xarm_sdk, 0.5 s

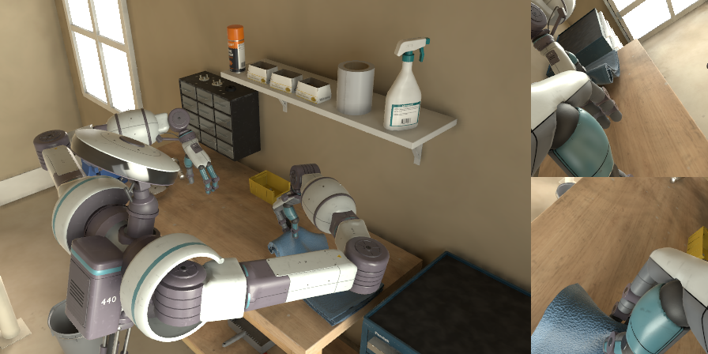R 663 79 144, -1 -26 -97, 4 97 -26, 10, tips 22 28 154, 29 58 153, 4 58 153. L 537 430 245, 1 0 -100, -8 100 0, 84, tips 21 -5 153, 29 -110 155, 5 -110 155. Camera -391 -1009 1255, 57 65 -50, 74 -67 -3
right.set_servo_cartesian([662.7, 78.9, 143.6, -165.1, -0.1, 177.5])
right.set_gripper_position(68)
right.move_thumb(21.7, 28.4, 153.6)
right.move_index(29.3, 58.3, 153.4)
right.move_middle(4.5, 58.4, 153.4)
left.set_servo_cartesian([537.3, 429.8, 244.6, 179.9, 0.6, -175.2])
left.set_gripper_position(603)
left.move_thumb(21.4, -5.5, 153.3)
left.move_index(29.4, -110.1, 154.7)
left.move_middle(5.5, -110.3, 154.7)

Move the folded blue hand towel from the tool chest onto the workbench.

right.set_servo_cartesian([661.8, 163.0, 74.2, -160.2, 0.3, 176.4])
right.set_gripper_position(0)
right.move_thumb(24.6, 67.4, 141.2)
right.move_index(28.5, 38.5, 143.9)
right.move_middle(6.8, 50.5, 148.3)
left.set_servo_cartesian([537.2, 429.8, 245.1, 179.9, 0.6, -175.1])
left.set_gripper_position(604)
left.move_thumb(21.5, -5.1, 153.3)
left.move_index(29.3, -110.3, 154.6)
left.move_middle(5.5, -110.5, 154.7)
